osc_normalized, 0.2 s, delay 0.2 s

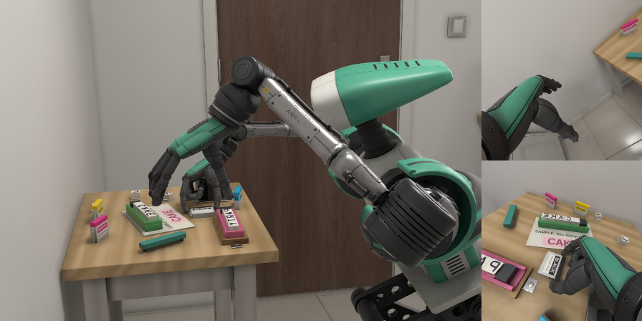R 549 -216 16, -7 45 -89, 99 13 -1, 41, tips 15 9 124, 15 86 126, 6 43 74, -10 40 66, -22 39 59. L 547 282 200, 0 1 -100, -100 1 0, 96, tips 15 12 123, 21 -106 124, 4 -106 125, -13 -107 122, -28 -104 102. Camera 508 1273 501, -4 -97 -24, -100 5 -3

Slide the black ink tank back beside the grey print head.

[0.000, 0.000, 0.000, 0.000, 0.000, 0.000, 0.34, 0.000, 0.013, 0.000, 0.000, -0.011, 0.000, 0.000, 0.000, 0.000, 0.000, 0.000, 0.000, 0.000, 0.000, 0.000, 0.000, 0.000, 0.000, 0.000, 0.000, 0.000, -1.00, 0.000, 0.000, 0.000, 0.000, 0.000, 0.000, 0.000, 0.000, 0.000, 0.000, 0.000, 0.000, 0.000, 0.000, 0.000]
